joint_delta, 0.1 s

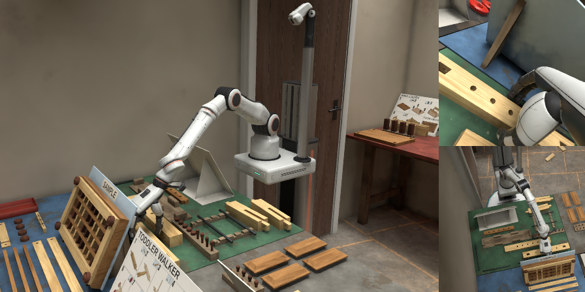R joints -18 55 71 -38 24 38, 828 229 808, 0 0 -100, 100 1 0, 72, tips 21 20 176, 34 113 178, 9 113 178, -14 57 94, -31 56 85. Torso joints 523. Base. Camera 1351 1583 1595, -52 -81 -29, -84 54 0

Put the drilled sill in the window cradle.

R500508502485488523501t500500500i500499500m500500500r499500500l500500500 B500500500
